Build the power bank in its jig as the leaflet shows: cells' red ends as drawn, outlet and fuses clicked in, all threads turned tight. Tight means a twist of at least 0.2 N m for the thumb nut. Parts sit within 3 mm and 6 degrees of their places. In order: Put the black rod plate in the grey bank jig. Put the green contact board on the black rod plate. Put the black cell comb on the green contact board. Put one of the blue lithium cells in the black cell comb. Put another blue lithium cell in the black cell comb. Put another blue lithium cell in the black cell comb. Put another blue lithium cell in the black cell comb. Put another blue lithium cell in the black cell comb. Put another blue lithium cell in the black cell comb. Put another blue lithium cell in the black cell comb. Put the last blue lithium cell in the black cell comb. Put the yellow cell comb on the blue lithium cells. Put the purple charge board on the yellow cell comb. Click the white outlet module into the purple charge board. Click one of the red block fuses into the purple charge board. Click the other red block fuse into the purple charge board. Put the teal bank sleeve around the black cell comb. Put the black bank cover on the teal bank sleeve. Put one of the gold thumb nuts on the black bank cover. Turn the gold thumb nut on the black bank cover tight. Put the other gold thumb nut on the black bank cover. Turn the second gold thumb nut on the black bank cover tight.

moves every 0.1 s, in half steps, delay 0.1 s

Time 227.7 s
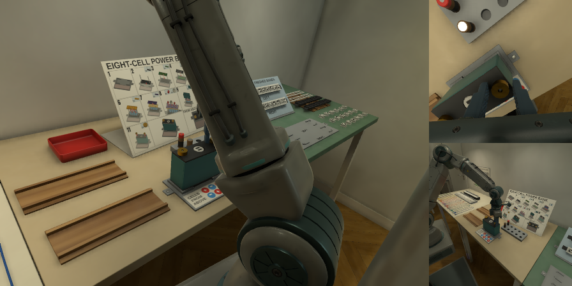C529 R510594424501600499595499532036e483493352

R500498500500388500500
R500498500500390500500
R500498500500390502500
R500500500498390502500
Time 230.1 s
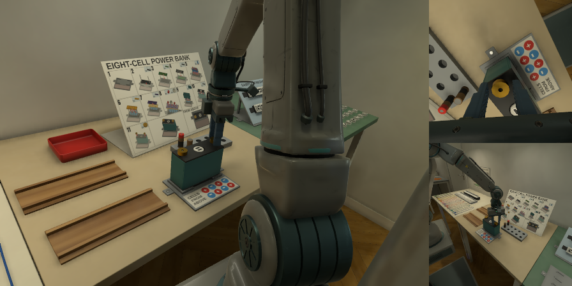C529 R510594424500600499535499407036e522481356

R500500500500396500500
R500498500500434500500
R500500500500480500465
R500500500500540500500
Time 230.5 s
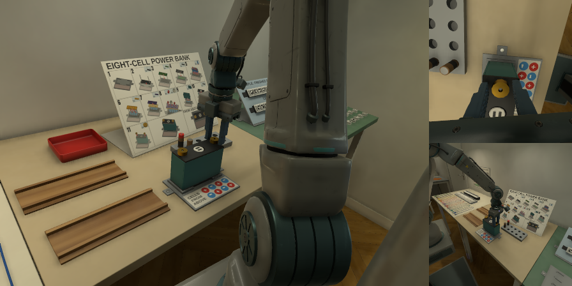C529 R510594424501600499582499442036e525481357

R500500500500584500500
R500500500500608500500
R500500500500612500500
R500500500500612500500
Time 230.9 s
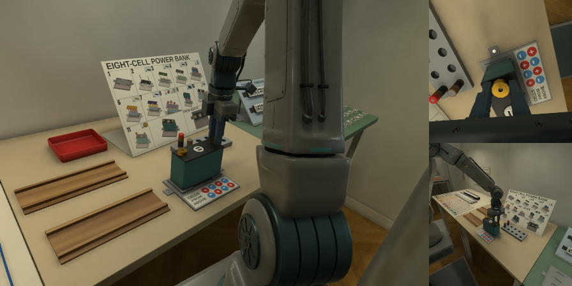C529 R511594424501600499536499407025e523481357

R500500500500610500500
R498500502500610500500
R498500502500610498500
R500500502502610498500
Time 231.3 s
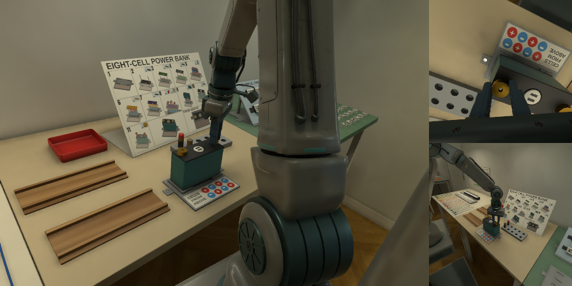C529 R510594424500600499459499409025e519481356

R500500502502612500500
R500502502502612500500
R500502502500610500500
R500502502500610500500
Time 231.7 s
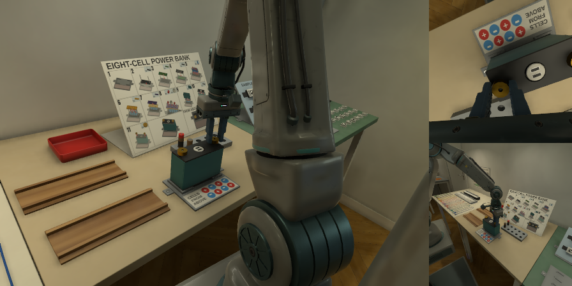C529 R510594424501600499406500465025e515481355

R500502502500612498500e469506495
R500502502502612498500
R500502502502610498500
R502502502502610500500
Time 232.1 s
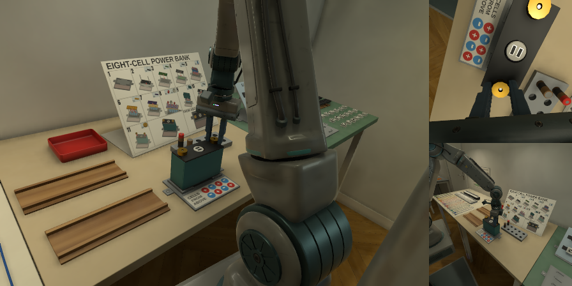C529 R510594424501600499409501542025e509482354

R502502502500612500500
R502502502500612500500
R502502502500610498500e460512498
R502502502500610498500
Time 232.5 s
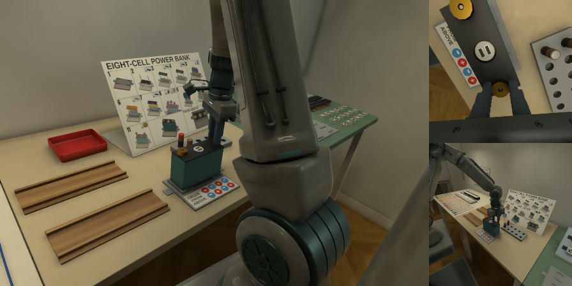C529 R510594424500600499466501594025e504484353

R502502502500610498500
R502502500500612498500
R502502500500612498500
R502502500500612498500
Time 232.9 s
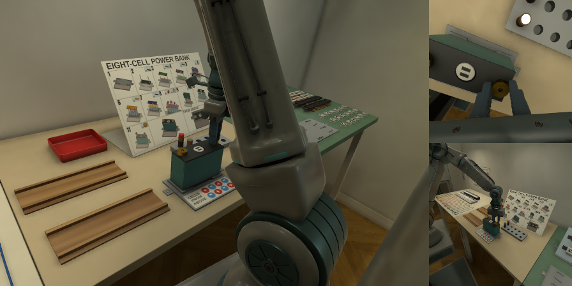C529 R510594424501600499544501590025e496486353

R502502500500610500500
R500504500500610498500e447530497
R500504500500610498500
R500504500500610498500
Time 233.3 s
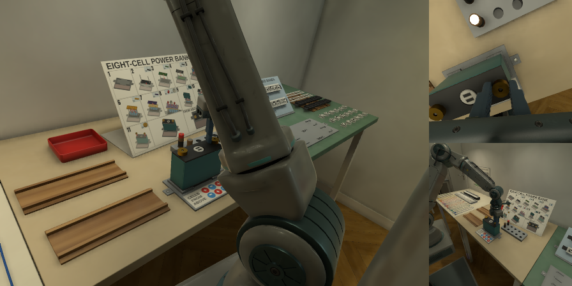C529 R510594424500600499595500532025e487491352

R500504500500604498500
R500504500500568498500
hold
R500504498500504500500
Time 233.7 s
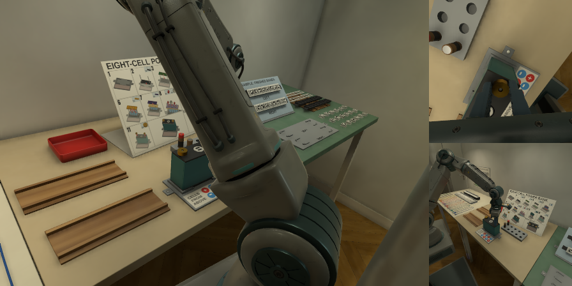C529 R510594424501600499596499474025e478497352

hold
R500504500500492500510
R500504500500454500500
R500502500500414500500
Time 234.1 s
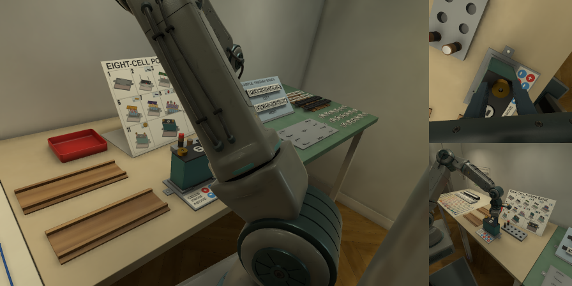C529 R510595424501600499597499478035e478497352

R502498498500394500500
R500498498500390500500
R500500500500388500500
R500500502498388500500
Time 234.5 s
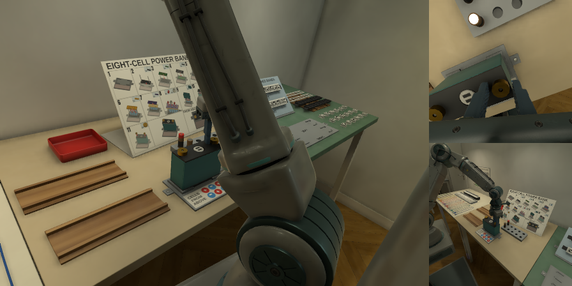C529 R510595424501600499587499550035e486491352

R500498500498390500500
R500498500500390502500
R500500500500390502500
R502500500500390500500
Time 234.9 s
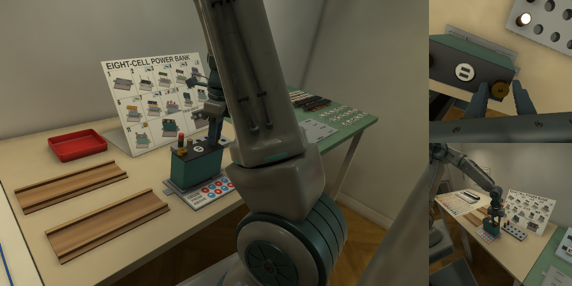C529 R510595424501600499525501597035e496486353

R500500500500390500500
R500498500498390500500
R500500500498390500500
R500500500500390500500
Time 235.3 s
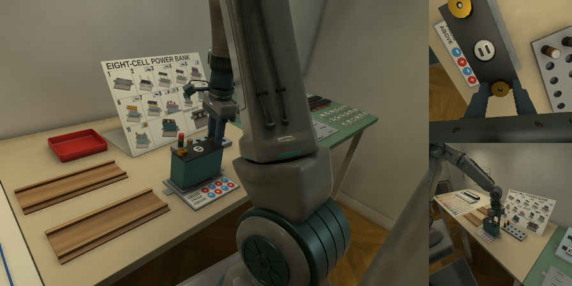C529 R511594424501600499449502586035e503484354

R500500498500390502500
R500498500498388502500
R500500502498388500500
R500500500500390500500
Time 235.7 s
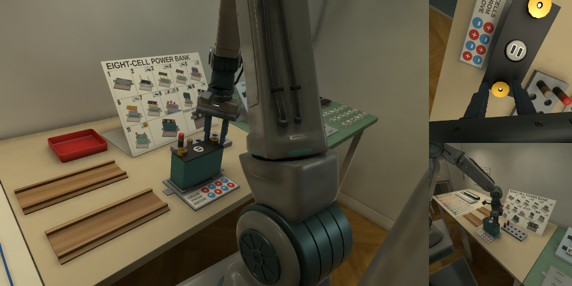C529 R510594424501600499403501523035e510482354

R500500500500390500500
R502498500500390500500
R500500500500390500500
R500500498500390500500
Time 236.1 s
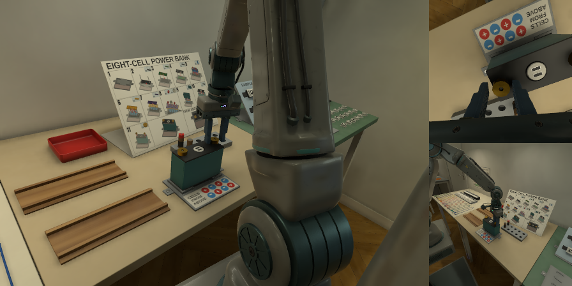C529 R510594424501600499415501448035e515481355

R500500500498388500500
R500500502498388500500
R500500500500390500500e514498503
R500500498500390502500
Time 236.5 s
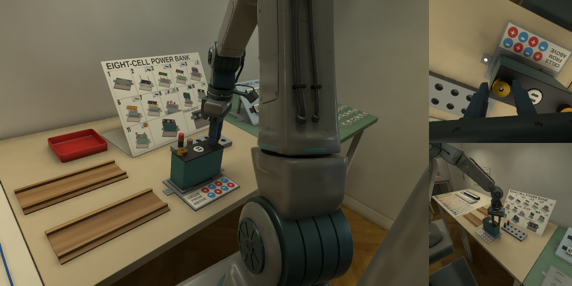C529 R510595424501600499478499402035e519481356

R500500498500390500500
R502500502500390500500
R500500502500390500500
R500498500498396500500
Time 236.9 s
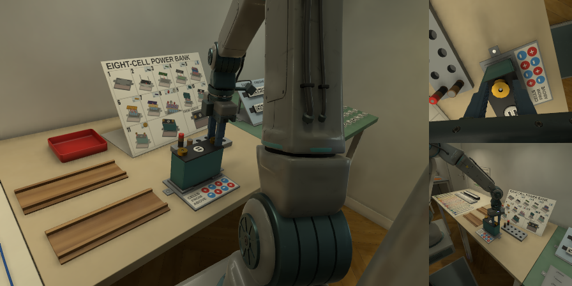C529 R510595424501600499553499415035e523481357

R500500500500432500500
R500500500500480500465
R500500500500540500500
R500500500500584500500
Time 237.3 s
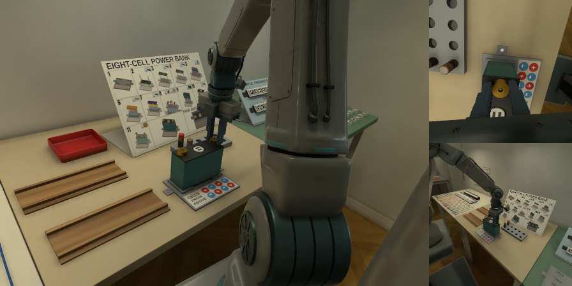C529 R510595424501600499580499440024e526481357

R500500500500606500500
R500500500500612500500
R500500500502612500500
R500500500502610500500
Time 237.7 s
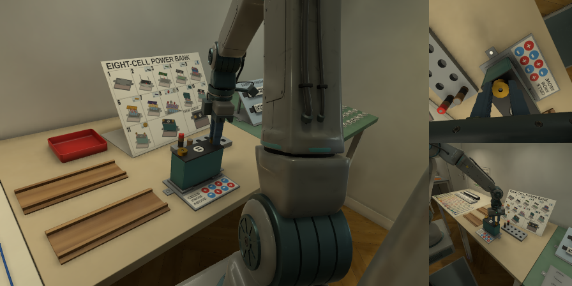C529 R510595424501600499517499402024e522481357

R500500500502610500500
R500500502500610500500
R500500502500610500500e471504495
R500500502502610500500
